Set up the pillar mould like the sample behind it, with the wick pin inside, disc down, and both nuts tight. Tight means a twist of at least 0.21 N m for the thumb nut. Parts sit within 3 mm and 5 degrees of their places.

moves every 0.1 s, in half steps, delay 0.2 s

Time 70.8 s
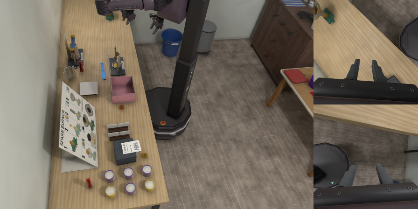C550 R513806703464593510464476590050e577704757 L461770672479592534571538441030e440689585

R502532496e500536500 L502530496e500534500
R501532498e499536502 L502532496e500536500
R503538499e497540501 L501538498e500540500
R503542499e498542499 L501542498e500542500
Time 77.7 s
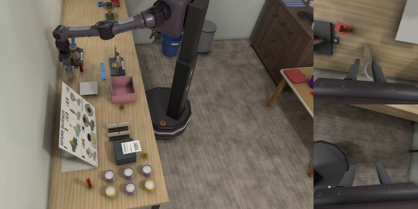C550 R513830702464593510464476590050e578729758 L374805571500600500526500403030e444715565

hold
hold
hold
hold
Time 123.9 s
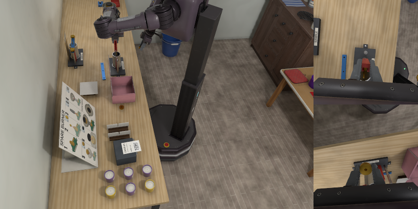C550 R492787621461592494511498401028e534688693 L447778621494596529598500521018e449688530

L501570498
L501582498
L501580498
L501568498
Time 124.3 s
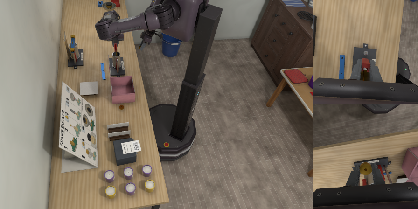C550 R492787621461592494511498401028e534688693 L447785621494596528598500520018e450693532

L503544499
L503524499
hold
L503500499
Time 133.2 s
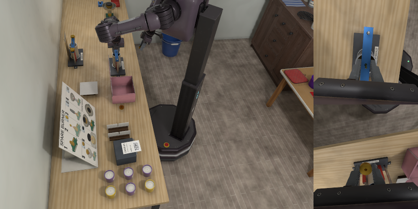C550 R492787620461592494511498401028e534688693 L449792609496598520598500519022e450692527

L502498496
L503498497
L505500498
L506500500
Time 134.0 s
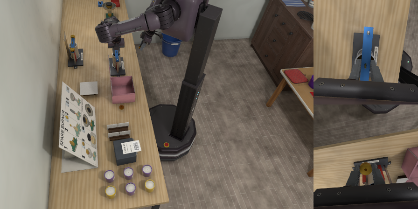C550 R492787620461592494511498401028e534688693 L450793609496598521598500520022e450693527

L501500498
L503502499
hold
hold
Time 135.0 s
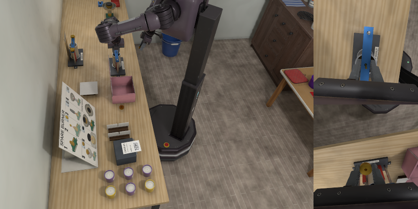C550 R492787620461592494511498401028e534688693 L449793609496598521598500520022e450693527

hold
L503500499
hold
L503488499
L503470499
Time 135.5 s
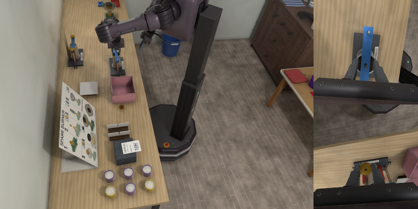C550 R492787620461592494511498401028e534688693 L449793609496598520598500520036e450693527

L504452495501502503500
L510442485503506510500
L522452468503512519514
L539476447504522528500
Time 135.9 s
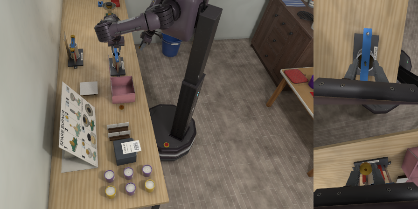C550 R492787621461592494511498401028e534688693 L450789609496598521598500520036e450690525

L551492432503530529500
L557498428498532525500
R490494503504494502500 L557506428496532520500
R471486508508482501500 L556520432493534517500e516494450
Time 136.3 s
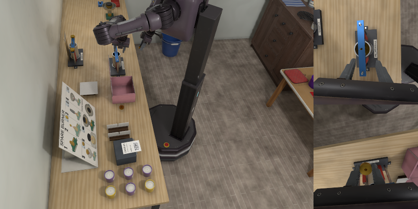C550 R492787621461592494511498401028e534688693 L457781598481595525598518504050e451687513

R449476514515468500500 L547528443494530515500
R430470519523454496500 L532526459495522511500
R420474521525448491500 L519520473495512507500
R416482522522446483500
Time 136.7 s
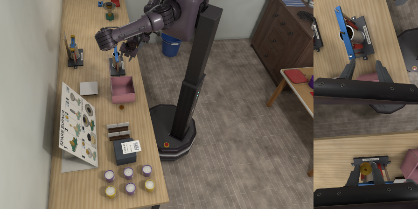C550 R488785621461592494521503402028e531684692 L468784585475593526594530482050e455686502

R416492522520444478500
R417498523517444474500
R419500523514444471500 L504498500
R422498522510444470500
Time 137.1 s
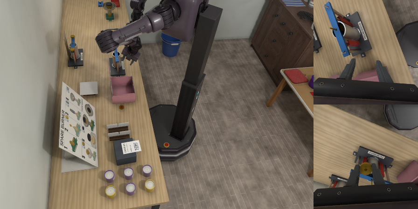C550 R467780627475597497563514424028e519675683 L471787581473593526591534474050e456687500

R437502517506454474500
R468512511502476486500
R491518505500492494500
hold
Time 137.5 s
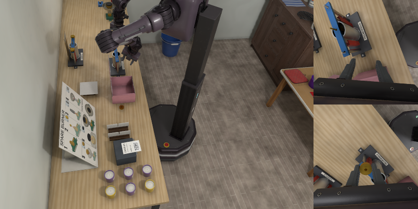C550 R450781631497600500590502456028e506672665 L471787581473593526591533474050e456687500

hold
hold
hold
R497504490
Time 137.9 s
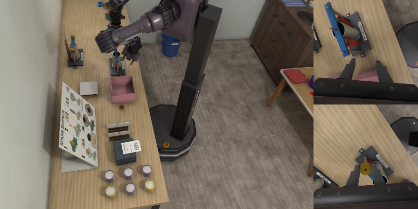C550 R448784631500600500591500459028e505674661 L471787581473593526591533474050e456687500

R494510483
R492514482
R493516484
R497516492
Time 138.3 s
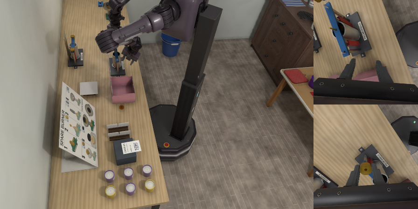C550 R447784630500600500591500459028e504675659 L471787581473593526591533474050e456687500

R501516498
R504512502
R504508502
hold
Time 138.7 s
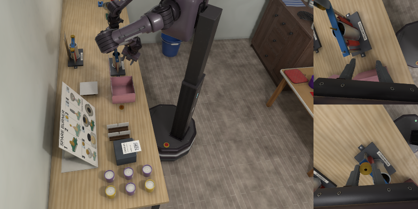C550 R446789627500600500591500459028e503679655 L471787581473593526591533474050e456687500

hold
hold
hold
R504502502500546500500
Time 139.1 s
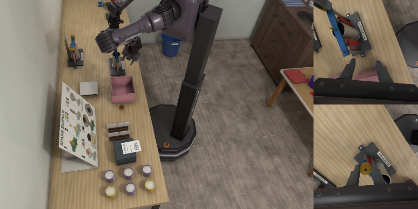C550 R446790627500600500591500459028e503679655 L471787581473593526591533474050e456687500

R504502502500592500500
R504502502500608500500
R504502502500610500500
R504502502500612500500
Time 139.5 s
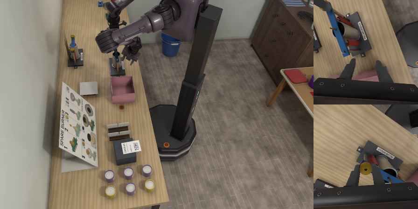C550 R446790627500600500565500424028e504682656 L471787581473593526591533474050e456687500

R504502502500612500500
R504502502500612500500
R502502501500610500500
R504500502500610500500
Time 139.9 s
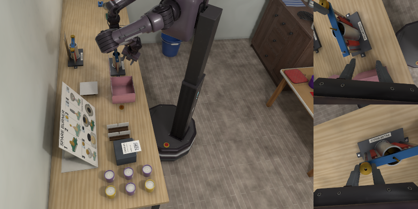C550 R446790627500600500498500400028e506688657 L471787581473593526591533474050e456687500

R504500500500612500500
R503500499500612500500
R503500499500610500500
R503500499498610499500
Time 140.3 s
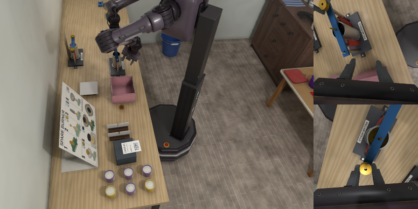C550 R446790627500600500418500443027e508694658 L471787581473593526591533474050e456687500

R503500499498610499500
R503500499500610500500e502512490
R503500499500610500500
R502500501498610499500
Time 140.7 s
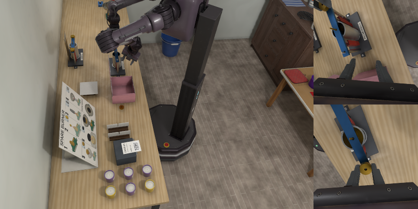C550 R446790627500600500401500512027e510699657 L471787581473593526591533474050e456687500

R502500501498610499500
R500500500500610500500
R500500500500610500510
R500500500498610499509
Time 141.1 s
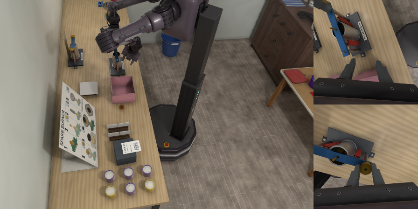C550 R446790627500600500451500587027e511703656 L471787581473593526591533474050e456687500

R500500500500596500500
R500500500499520502500
R500500500499438502500
R504498502500400500500
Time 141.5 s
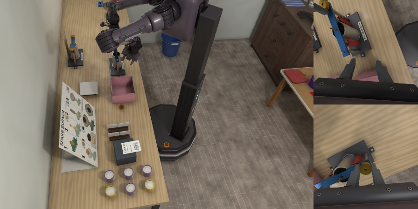C550 R446790627500600500519500598033e513706654 L471787581473593526591533474050e456687500

R506496502500394500500
R506496502499394502500
R504498500499394502500
R504498502500394500500
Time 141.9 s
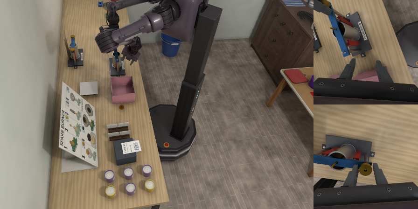C550 R445790627500600500457500590036e512704655 L471787581473593526591533474050e456687500

R503498499500394500500
R502498501500394500500e487472499
R504498500500394500500
R504496502499394502500
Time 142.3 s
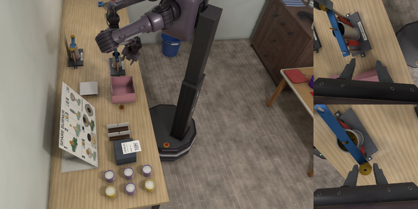C550 R446790627500600500402500521036e510700656 L471787581473593526591533474050e456687500

R506498502499394502500
R506498502500394500500
R504498500500394500500
R502498501499394502500
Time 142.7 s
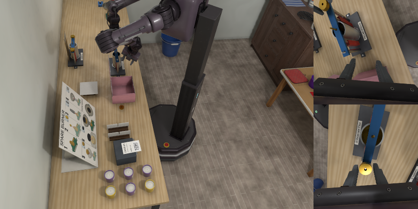C550 R446790627500600500417500444036e508695658 L471787581473593526591533474050e456687500

R504498502499394502500
R504498500500394500500
R504498502500394500500
R503498499499394502500
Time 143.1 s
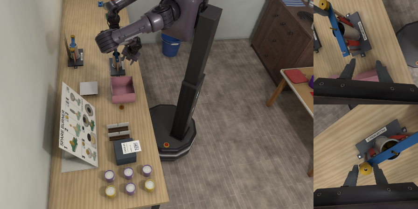C550 R446790627500600500474500403036e506690658 L471787581473593526591533474050e456687500

R503498499499394502500
R504498502500394500500
R504498502500394500500
R504498502500394500500
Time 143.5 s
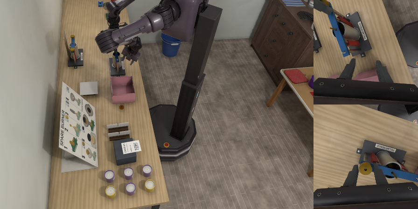C550 R446790627500600500561500421036e504685656 L471787581473593526591533474050e456687500

R504498502499394502482e493484491
R504498500499394502500e496494494
R504498502500410500500
R504498502500486500500
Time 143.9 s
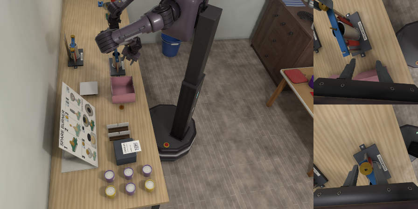C550 R446790627500600500599500490036e503679654 L471787581473593526591533474050e456687500

R504498502500566500500
R504498502500602500500
R504498502500610500500
R504498502500610500500
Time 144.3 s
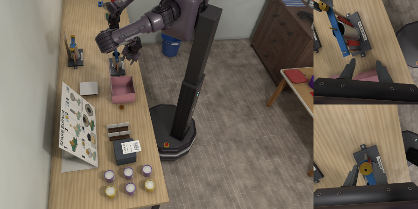C550 R446790627500600500600500493036e503680655 L471787581473593526591533474050e456687500

R504498502500610500500
R504498502500610500500
R504498502500608500500
R504498502500608500500
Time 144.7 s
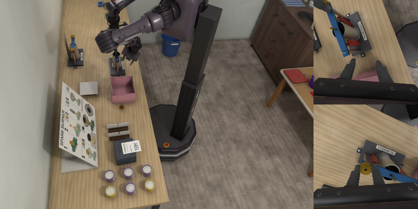C550 R446790627500600500553500415027e505686657 L471787581473593526591533474050e456687500

R504498502500610500500
R504498502500610500500
R504498502500608500500
R504498502500608500500
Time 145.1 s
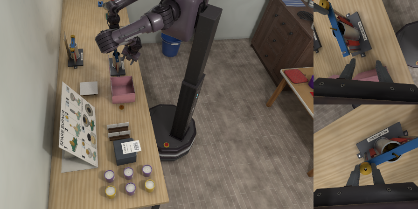C550 R446790627500600500472500404027e507692658 L471787581473593526591533474050e456687500

R503498499500610500500
R503498499498610499500
R503498499498608499500
R503498499500608500500
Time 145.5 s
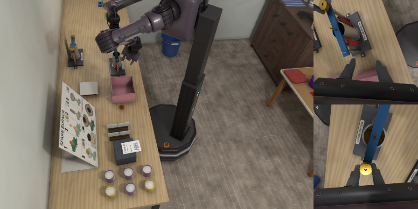C550 R446790627500600500410500456027e509697658 L471787581473593526591533474050e456687500

R503498499500610500500
R502498501498610499500
R502498501500608500500
R502498501500608500500e500508489
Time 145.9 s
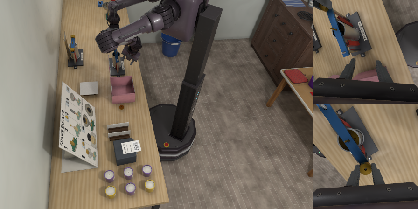C550 R446790627500600500404500527027e511702657 L471787581473593526591533474050e456687500

R502498501498610499500
R502496501500610500500
R502496501500610500510
R500496500498610499509
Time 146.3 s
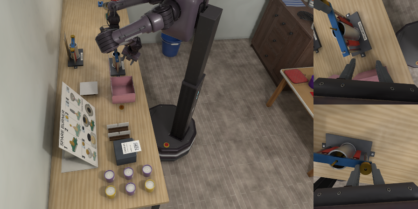C550 R446790627500600500465500594027e513705656 L471787581473593526591533474050e456687500

R502496501500602500500
R502496501500562500500
hold
R503498499499502502500
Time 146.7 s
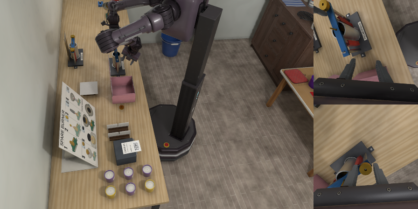C550 R446790627500600500540500592037e514709654 L471787581473593526591533474050e456687500

hold
R504500500500500500500
hold
R504498502
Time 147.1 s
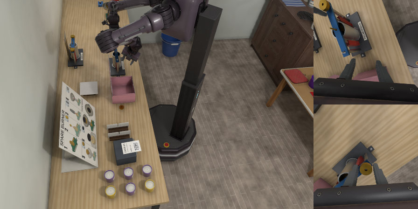C550 R446790627500600500543500590036e515710654 L471787581473593526591533474050e456687500

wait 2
R504498500500456500500
R504498500500410500500
R502496501499396502500
R504496502499396502500
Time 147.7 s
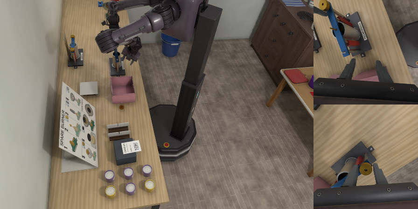C550 R446790627500600500530500595036e514709654 L471787581473593526591533474050e456687500

R504498502500396500500
R504498502500396500500
R504498500500394500500
R506498500500394500500
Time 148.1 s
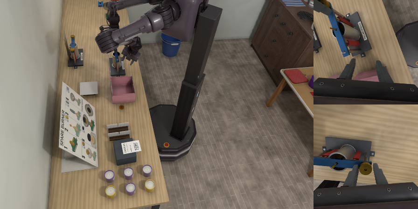C550 R446790627500600500462500593036e513705655 L471787581473593526591533474050e456687500

R504498502499396502500
R504498502499396502500
R504498500500396500500
R504498500500396500500e486474497
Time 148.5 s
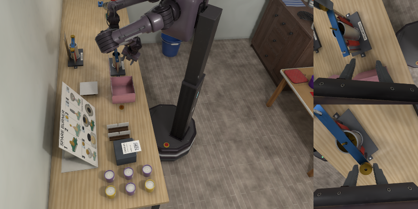C550 R446790627500600500407500537036e511702657 L471787581473593526591533474050e456687500

R504498502499396502500
R504498502499396502500
R504498500500394500500
R504496502500394500500
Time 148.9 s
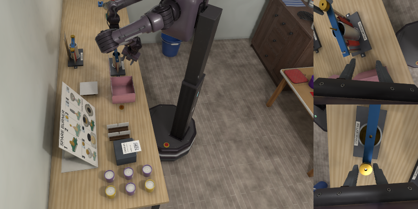C550 R446790627500600500413500450036e509697658 L471787581473593526591533474050e456687500

R504498502499396502500
R504498502499396502500
R504498502500396500500
R504498500500396500500
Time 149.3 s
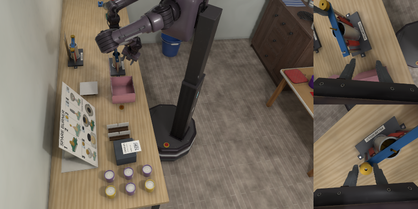C550 R446790627500600500466500406036e507692658 L471787581473593526591533474050e456687500

R503498499499396502500
R504498500499394502482
R504498502500396500500
R504498502500410500500
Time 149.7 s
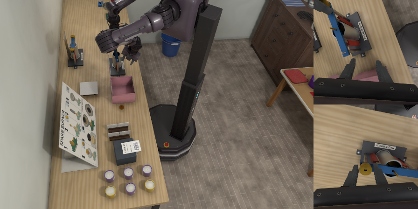C550 R446790627500600500553500415036e505687657 L471787581473593526591533474050e456687500

R502498501500486500500
R504498500500568500500
R504498500500604500500
R504498500500610500500
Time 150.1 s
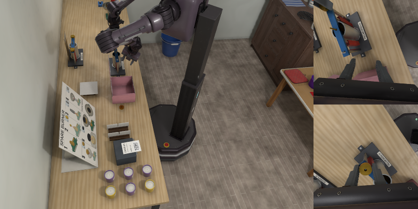C550 R446790627500600500588500452029e504683656 L471787581473593526591533474050e456687500

R504498500500610500500
R504498502500608500500
R504498502500608500500
R504498502500610500500
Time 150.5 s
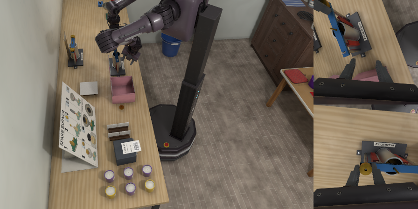C550 R446790627500600500525500403029e506689657 L471787581473593526591533474050e456687500

R504498502500610500500
R504498502500610500500
R504496502500610500500
R504496502500610500500
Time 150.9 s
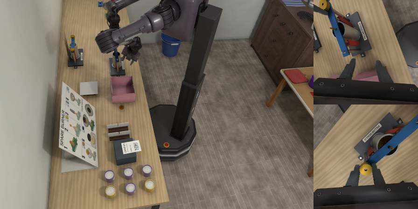C550 R446790627500600500446500416029e508695658 L471787581473593526591533474050e456687500

R504496502500608500500
R504496502500608500500
R504496502500610500500
R504496502500610500500
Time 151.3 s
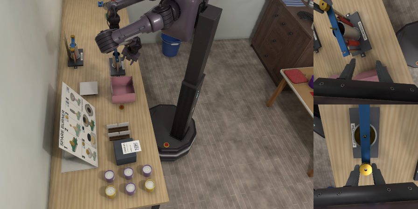C550 R446790627500600500403500474029e510700657 L471787581473593526591533474050e456687500

R506496502498608499500e501510492
R506496502498610499500
R506496502500610500500
R506496502500608500500
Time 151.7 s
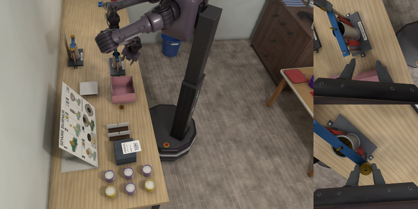C550 R446790627500600500422500562029e512704657 L471787581473593526591533474050e456687500

R506496502498608499500
R506496500498610499500
R506496500498608499500
R506496500498608499510
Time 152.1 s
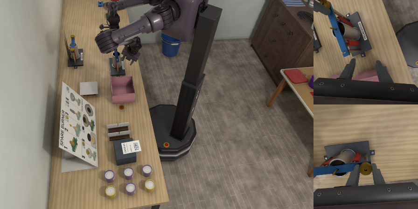C550 R446790627499600500483500599029e514708655 L471787581473593526591533474050e456687500

R504496500498610499507
R504496500498594499500
R504496500500516500500
R504496500500434500500
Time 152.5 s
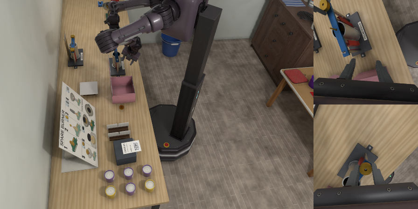C550 R446791627500600500570500571029e516712653 L471787581473593526591533474050e456687500

R502498501500398500500
R502500501500390500500
R504498500500390500500
R504498500500392500500e486474507
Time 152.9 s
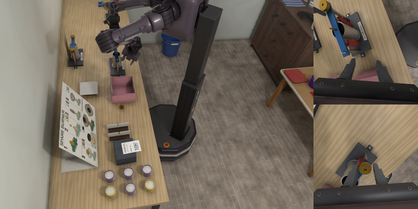C550 R446790627500600500548500588036e515710653 L471787581473593526591533474050e456687500

R504498502499392502500
R504496502500390500500
R504498500500390500500
R503498499500392500500
